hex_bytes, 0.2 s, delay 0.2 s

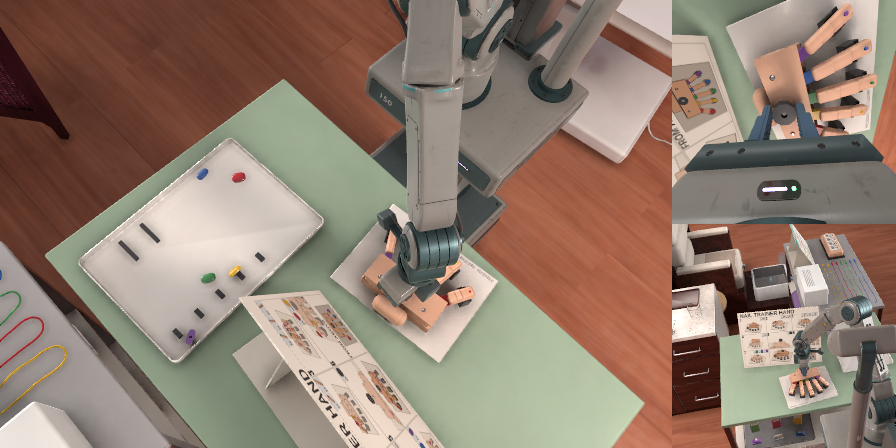R 183 986 310, 0 100 0, 78 0 62, 34. Base. Camera 1904, 6 91 40, 100 -7 0

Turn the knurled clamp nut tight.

7FF8057F47F77FD7F49F0800800800
